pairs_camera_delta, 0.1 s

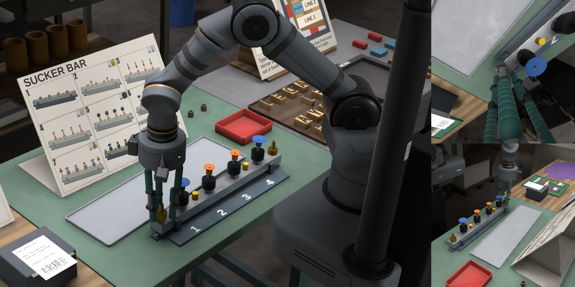R -120 150 1595, -5 85 53, 69 -36 63, 34. Camera 1046, 5 -85 -53

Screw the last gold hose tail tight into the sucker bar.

rotation rx=+1.4 ry=-23.3 rz=-14.6
